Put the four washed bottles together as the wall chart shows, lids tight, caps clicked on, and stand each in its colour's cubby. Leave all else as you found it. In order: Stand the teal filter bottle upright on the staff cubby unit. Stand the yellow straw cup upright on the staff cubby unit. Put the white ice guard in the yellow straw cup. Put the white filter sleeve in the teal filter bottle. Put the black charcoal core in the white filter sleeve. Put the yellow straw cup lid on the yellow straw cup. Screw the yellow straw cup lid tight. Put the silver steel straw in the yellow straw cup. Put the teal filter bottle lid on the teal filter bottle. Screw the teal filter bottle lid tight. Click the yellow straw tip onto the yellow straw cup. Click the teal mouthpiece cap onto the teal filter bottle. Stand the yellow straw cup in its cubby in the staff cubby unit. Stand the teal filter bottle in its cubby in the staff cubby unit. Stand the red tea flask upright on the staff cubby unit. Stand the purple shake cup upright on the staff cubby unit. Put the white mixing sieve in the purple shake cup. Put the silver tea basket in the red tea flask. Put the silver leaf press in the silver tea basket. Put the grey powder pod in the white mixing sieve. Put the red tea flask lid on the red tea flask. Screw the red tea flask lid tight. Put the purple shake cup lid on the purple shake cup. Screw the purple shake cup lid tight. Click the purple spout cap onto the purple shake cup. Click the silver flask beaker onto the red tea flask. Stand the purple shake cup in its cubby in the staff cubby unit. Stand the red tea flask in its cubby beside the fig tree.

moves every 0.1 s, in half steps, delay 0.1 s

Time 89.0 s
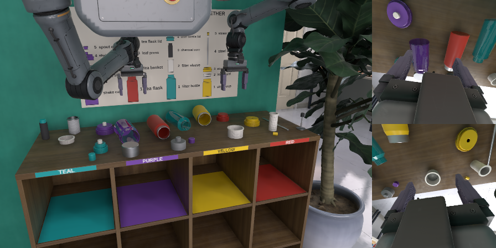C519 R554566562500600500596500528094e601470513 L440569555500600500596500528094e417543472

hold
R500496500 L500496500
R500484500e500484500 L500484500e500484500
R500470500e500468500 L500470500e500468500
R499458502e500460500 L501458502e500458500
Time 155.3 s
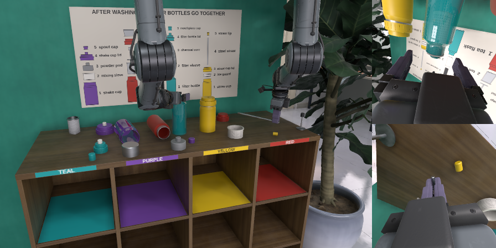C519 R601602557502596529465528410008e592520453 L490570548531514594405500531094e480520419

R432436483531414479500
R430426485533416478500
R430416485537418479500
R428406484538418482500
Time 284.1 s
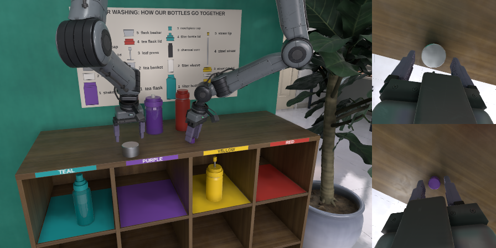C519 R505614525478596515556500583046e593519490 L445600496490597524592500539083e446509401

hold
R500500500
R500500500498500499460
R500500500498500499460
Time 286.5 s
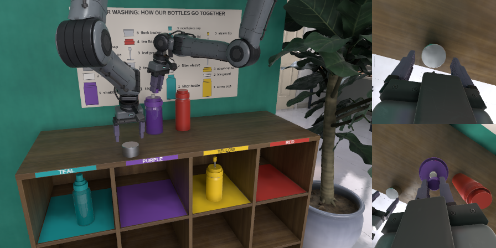C519 R462566558480597514558500582026e548520501 L445600496490597524592500539083e446509401

R496500501501500502500
hold
hold
hold
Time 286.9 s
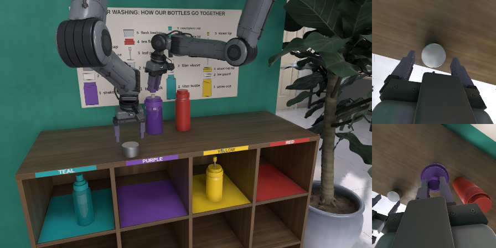C519 R462566558479597515558500582026e548520502 L445600496490597524592500539083e446509401

R502508501
R502514501
R500516500
R500516500
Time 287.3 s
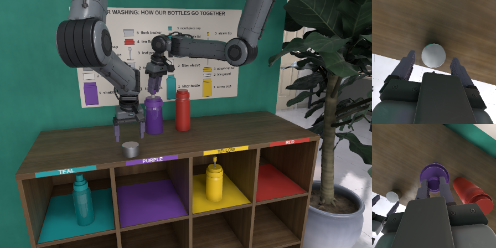C519 R462569558479597515558500582026e549520502 L445600496490597524592500539083e446509401

R500518500
R501518498
R500516500
R500514500
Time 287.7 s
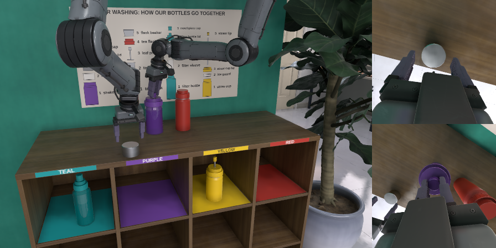C519 R462572558478596515558500582026e550520503 L445600496490597524592500539083e446509401

R502514501
R502512499
R502506499
R502498499
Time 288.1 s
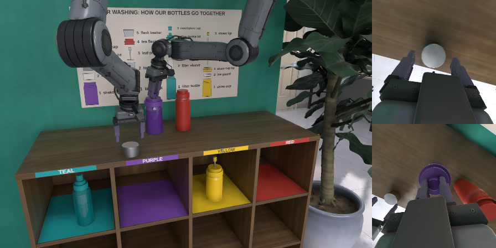C519 R462572558478596515558500582026e550520503 L445600496490597524592500539083e446509401

R502494499
R500490500
hold
hold
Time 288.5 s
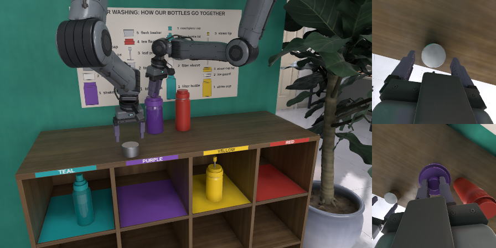C519 R462571558479597515558500582026e549520503 L445600496490597524592500539083e446509401

hold
L502520501
L504540501
L502542501
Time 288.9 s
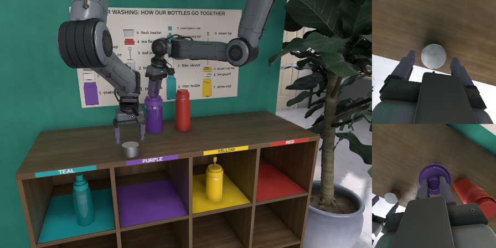C519 R462571558479597515558500582026e549520503 L445605496490597524592500539083e447510403

L500536500
R498502499 L500528500
R498504499500500500513 L500518500500500500460
R498504499 L500508500500500500460
